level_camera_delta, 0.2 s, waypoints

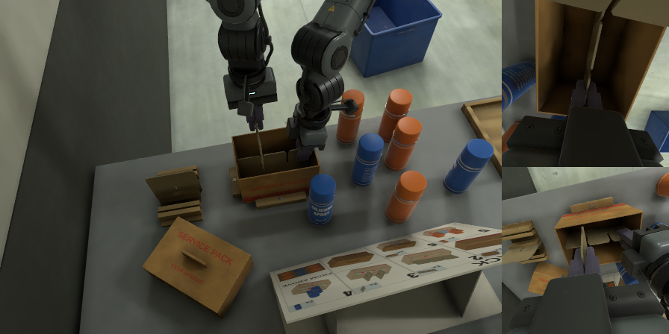R -55 628 509, 1 100 -5, 99 0 14, 6. L 43 734 494, -14 99 -2, -13 0 99, 6. Base. Camera 819, -9 84 53, 99 10 0

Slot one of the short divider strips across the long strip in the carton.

R501514500499500500494 L500500500500500500494 B500500500
